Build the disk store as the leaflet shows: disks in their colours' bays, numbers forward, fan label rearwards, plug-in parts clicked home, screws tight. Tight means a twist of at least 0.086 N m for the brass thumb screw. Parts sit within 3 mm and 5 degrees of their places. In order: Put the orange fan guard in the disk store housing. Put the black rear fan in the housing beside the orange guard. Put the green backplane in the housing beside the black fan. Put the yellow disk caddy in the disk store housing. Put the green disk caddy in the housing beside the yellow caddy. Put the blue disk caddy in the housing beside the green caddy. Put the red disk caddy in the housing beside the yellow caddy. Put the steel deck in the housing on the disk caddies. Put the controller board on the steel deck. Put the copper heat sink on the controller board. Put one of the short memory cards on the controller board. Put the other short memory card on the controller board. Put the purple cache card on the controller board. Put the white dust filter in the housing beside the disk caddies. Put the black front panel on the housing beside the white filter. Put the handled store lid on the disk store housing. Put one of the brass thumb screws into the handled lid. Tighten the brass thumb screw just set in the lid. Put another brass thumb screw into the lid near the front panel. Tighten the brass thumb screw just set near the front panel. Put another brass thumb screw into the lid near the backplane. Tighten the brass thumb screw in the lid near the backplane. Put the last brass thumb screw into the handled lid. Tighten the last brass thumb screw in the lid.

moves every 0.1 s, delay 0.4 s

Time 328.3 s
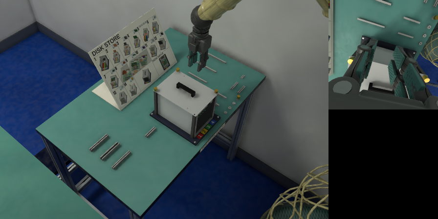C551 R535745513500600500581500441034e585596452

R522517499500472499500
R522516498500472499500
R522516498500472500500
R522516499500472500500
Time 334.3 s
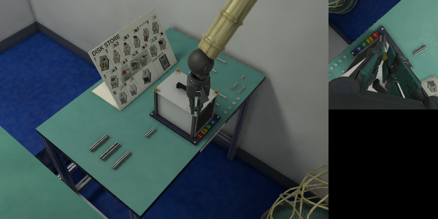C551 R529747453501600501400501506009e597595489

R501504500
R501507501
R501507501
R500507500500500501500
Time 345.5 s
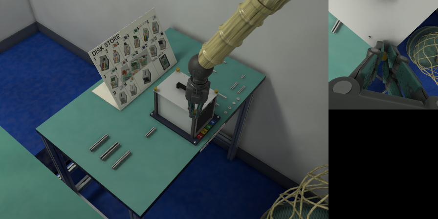C551 R529751454500600500594500467010e590591436

hold
hold
R500499499500492500509
R500499499500482500500
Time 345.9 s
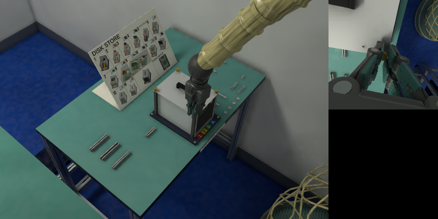C551 R529751454500600500568500427010e589593424

R500499500500467500500
R501500500500453500500
R500500501500447500500
R500500500500446500500
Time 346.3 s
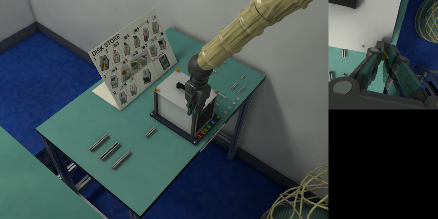C551 R529751454500600500573500432017e589593424

R500499499500447500500e503496540
R500499499501447500500
R500500500501447500500
R501500500500447500500
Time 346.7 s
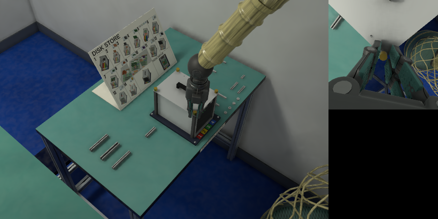C551 R529751454500600500600500495019e590591437

R500500500500446500500e503503543
R500500500500446500500
R500500500500447500500
R500500500501447500500
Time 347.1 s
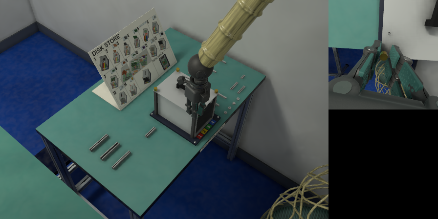C551 R529751454500600501579500562019e591590453

R500500500501447500500
R500500499500447500500e503514545
R501500500500447500500
R501500501500447500500
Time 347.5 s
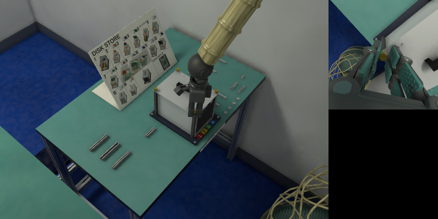C551 R529751454500600500499500600019e592592471

R500500500500446500500
R500500499501449500500e503521539
R500500500501463500500
R500500500500480500489
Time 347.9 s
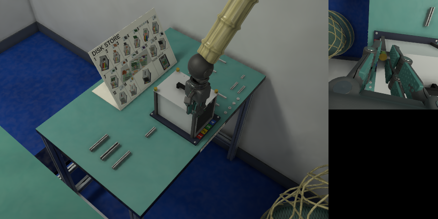C551 R529751454500600500426500568019e594597488

R500500499500499500500
R501500498500514500500
R500499500500532500500
R500499500500547500500
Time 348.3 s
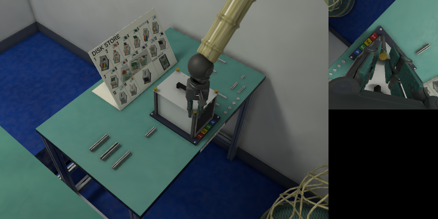C551 R529751454500600500400500510019e595605504

R500499500500554500500
R500499500500555500500e498482461
R500499500500554500500
R500499500500554500500
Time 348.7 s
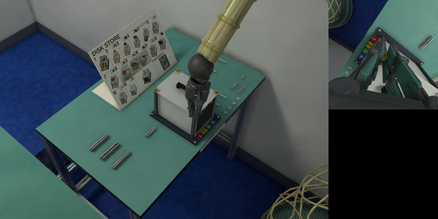C551 R529751454500600500408500540010e594603500

R500499500500554500500
R500499500501554500500
R500499500501553500500
R500499500500553500500
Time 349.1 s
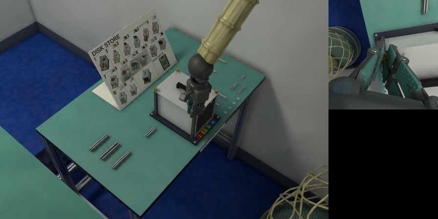C551 R529751454500600499467501594010e593596484

R500499500500553500500e498496463
R500499500500553499500
R500498499500554499500
R500498499501554500500
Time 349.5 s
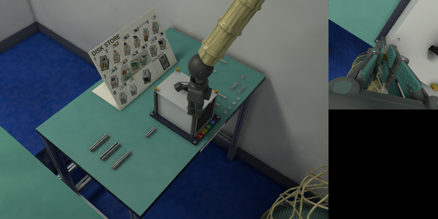C551 R529751454500600500546500589010e592591465

R500498499501553500500
R500498499500553500500e498503462
R500498499500553500500
R500498500500551500500
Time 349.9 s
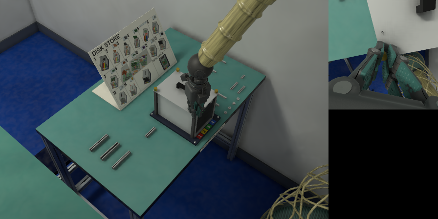C551 R529751454500600499596500527010e591590449

R500498499500537500500
R500498499501521500500
R500498499501509500500
hold
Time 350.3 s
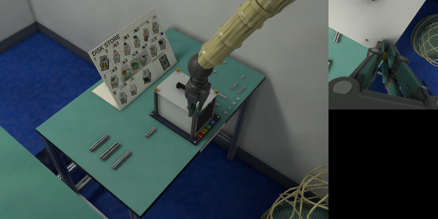C551 R529751454500600499586500449010e590591432

hold
R500500500500500500500
hold
hold
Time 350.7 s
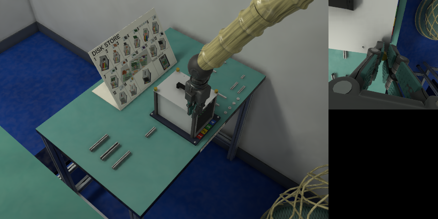C551 R529751454500600500567500426010e589593423

hold
R500500500500500500500
hold
hold
hold
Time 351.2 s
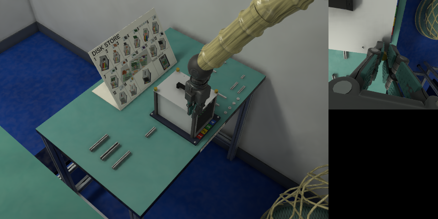C551 R529751454500600500567500425010e589594423

R500500500500498500509
R500499500500491500500
R500499499500483500500
R500499500500468500500
R500499500500453500500
R500500500500447500500
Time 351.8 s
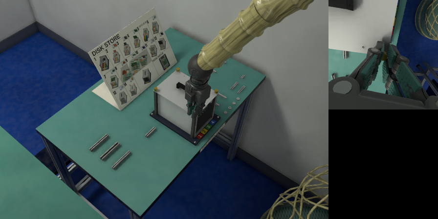C551 R529751454500600500569500427014e589594423

R501500500500446500500
R500500500501446500500
R500499500501447500500e502498538
R500499499500447500500
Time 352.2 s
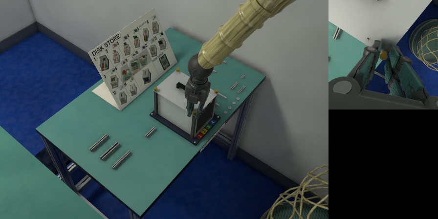C551 R529751454500600500597500474019e590591433

R500500500500447500500
R500501500500447500500
R500500499500446500500
R500499500501446500500
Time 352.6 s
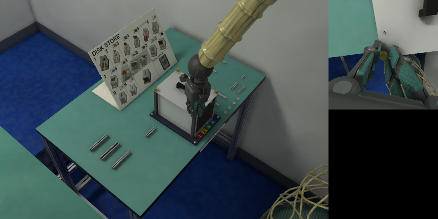C551 R529751454500600500585500553019e591590449

R501500500501447500500e503509541
R501500500500447500500
R500500500500447500500
R500500500500446500500
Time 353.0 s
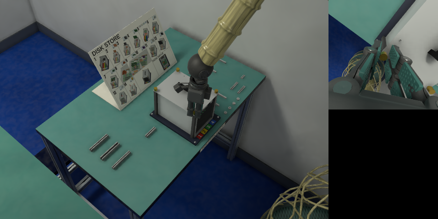C551 R529751454500600500519500598019e592591466

R500500499501446500500
R500500500501447500500
R500500500500450500500e503521539
R500500500500463500500
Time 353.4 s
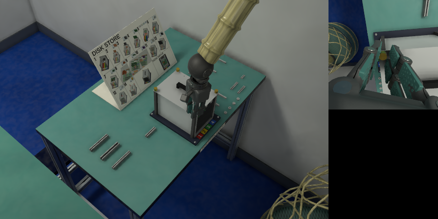C551 R529751454500600500442500581019e593595484

R500500500500480500490
R500500499500498500500
R501499498500514500500
R500499500500533500500e499488479
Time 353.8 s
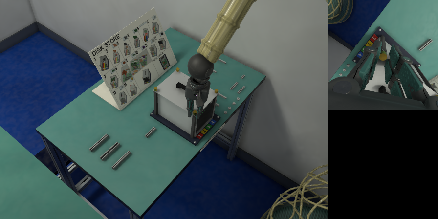C551 R529751454500600500403500525019e595603501

R500499500500547500500
R500499500500553500500
R500499500500555500500
R500499500500554500500
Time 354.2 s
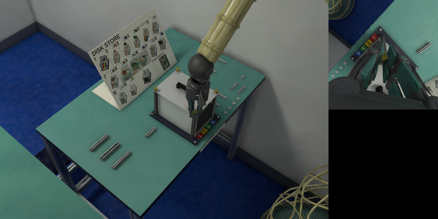C551 R529751454500600500401500517011e595604502

R500499500500554500500
R500499500501554500500e497488458
R500499500501553500500
R500499500500553500500
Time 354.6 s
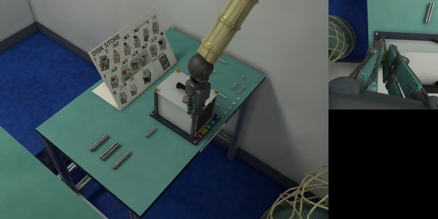C551 R529751454500600499448501586010e594597487

R500499500500554500500
R500499500500554500500
R500499499500553499500
R500499499500553499500
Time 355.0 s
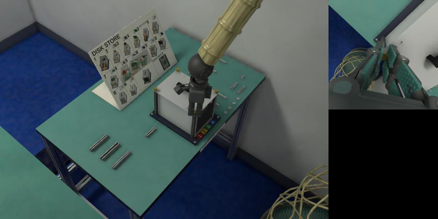C551 R529751454500600500527500596010e592592470

R500499500501553500500
R500499500501554500500
R500499500500554500500e498503461
R500499499500553500500
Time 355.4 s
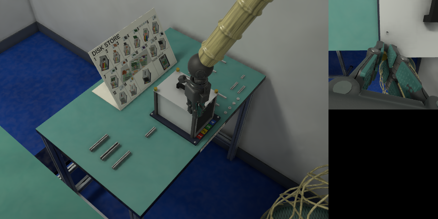C551 R529751454500600499589500546010e591590453

R500499499500550500500e498506461
R500498499501537500500
R500498499501521500500
R500498500500509500500
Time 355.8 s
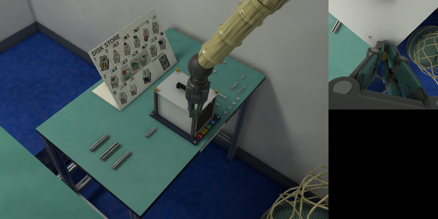C551 R529751454500600499594500467010e590591436

hold
hold
R500498499500492500509
R500498499501483500500
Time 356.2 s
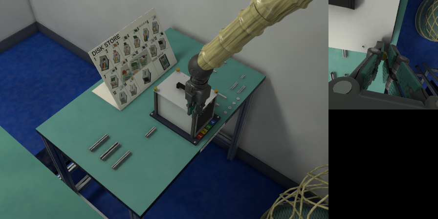C551 R529751454500600500568500427010e589593423

R501500500501468500500
R501501500500453500500e502493538
R500500501500447500500
R500500501500446500500
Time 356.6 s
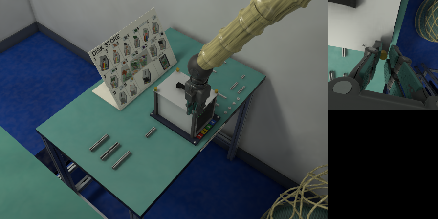C551 R529751454500600500573500432020e589593424

R500500499500446500500e502497540
R500500499501447500500
R500500500501447500500e502500538
R500500500500447500500
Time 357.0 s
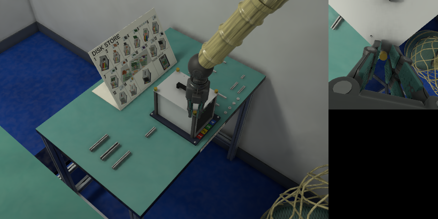C551 R529751454500600500600500495019e590590437

R500499500500447500500
R500500500501446500500
R500500499501446500500
R500500499500447499500e503510543
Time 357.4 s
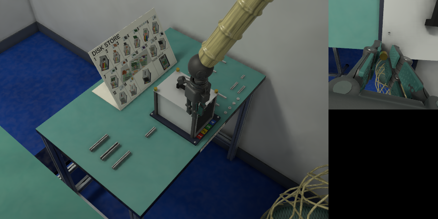C551 R529751454500600500572500569019e591590453

R501500500500447499500
R500500501500447500500
R500500500500447500500e504516543
R500500499500446500500
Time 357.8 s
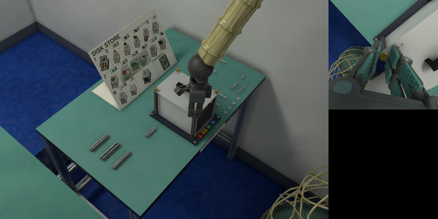C551 R529751453500600500499500600019e592592470

R500500500500446500500
R500500500500449500500e503519537
R501500499500463500500
R501500499500480501489
